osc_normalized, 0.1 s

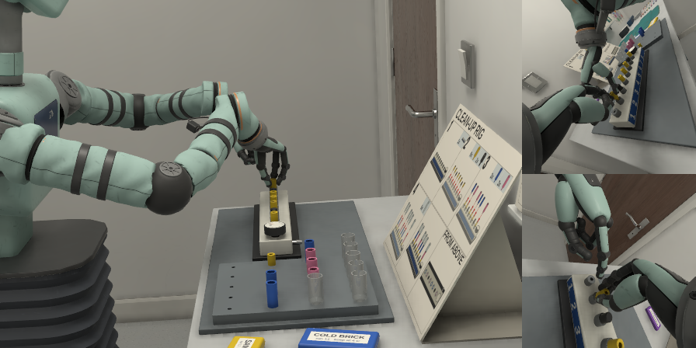R 540 114 88, 2 10 -100, 77 64 8, 5, tips 13 28 104, 21 45 106, 6 47 105. L 498 183 95, 17 -20 -97, -62 74 -26, 0, tips 28 -65 80, 24 -93 102, 5 -34 53. Base. Camera 549 -1659 576, -2 97 -26, 100 0 -7

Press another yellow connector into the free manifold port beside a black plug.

[0.000, 0.000, 0.000, 0.000, 0.000, 0.000, 1.00, 0.000, 0.000, 0.000, 0.000, 0.000, 0.000, 0.000, 0.000, 0.000, 0.026, -0.033, -0.011, 0.000, 0.000, 0.000, 1.00, 0.000, 0.000, 0.000, 0.000, 0.000, 0.000, 0.000, 0.000, 0.000, 0.000, 0.000, 0.000]
